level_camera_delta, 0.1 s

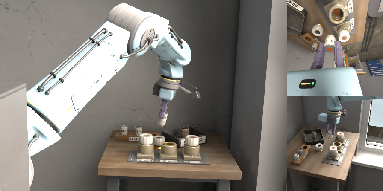R 66 278 1151, -16 99 4, -20 1 -98, 25. Camera 414, 0 19 98, 100 -2 0

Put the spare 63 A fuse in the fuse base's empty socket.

R514508476496500485475
